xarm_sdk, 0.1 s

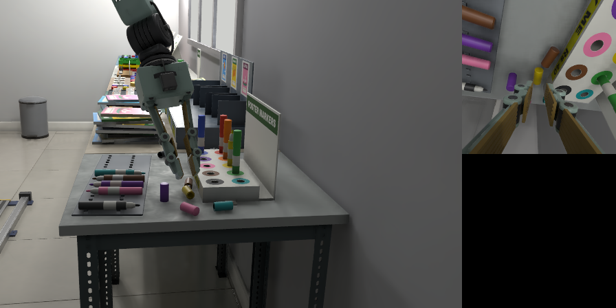R 916 -364 68, 23 -53 -82, 97 21 13, 26. Base. Camera 823 -1379 388, 18 94 -27, 98 -18 4
arm.set_servo_cartesian([916.1, -364.0, 68.0, 170.7, 34.2, 96.9])
arm.set_gripper_position(124)
base.move(0.0, 0.0, 0.0)

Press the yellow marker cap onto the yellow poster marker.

arm.set_servo_cartesian([914.6, -364.2, 63.6, 170.7, 34.7, 95.4])
base.move(0.1, -0.1, 0.0)
